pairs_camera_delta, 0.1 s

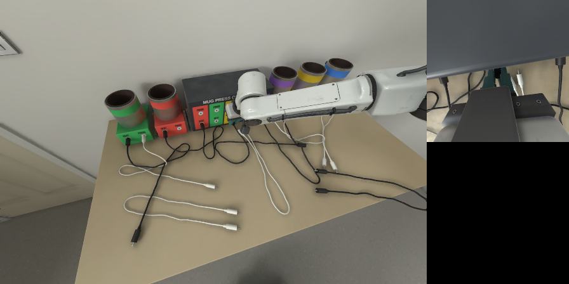R 85 -91 613, -10 25 96, 96 -21 16, 15. Base. Head -14 54. Camera 498, 0 -58 -81

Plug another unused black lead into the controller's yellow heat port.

position x=-2 y=-6 z=+4 rotation rx=+0.2 ry=-0.1 rz=+0.1 grip=-15 | base forward=+0 left=+0 turn_left=+0.0 | head pan=-0.1 tilt=+0.0
